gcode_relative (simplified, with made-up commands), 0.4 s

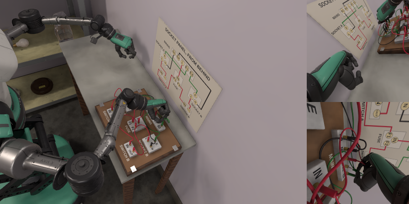R 664 -293 85, 28 -74 -61, 94 34 1, 0, tips 17 37 105, 19 54 108, 7 45 62, -10 43 56, -22 41 51. L 667 97 108, 21 -21 -95, -67 68 -30, 5, tips 17 -32 106, 18 -62 107, 6 -44 74, -10 -40 66, -21 -39 59. Base. Camera 312 -644 900, 35 46 -82, 87 -48 10

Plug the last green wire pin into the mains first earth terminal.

T1 G91 G1 X-3.1 Y4.7 Z-4.1 A1.7 B-0.4 C0.5 S0.0
T2 G91 G1 X0.0 Y0.0 Z0.0 A0.0 B0.0 C0.0 S6.1
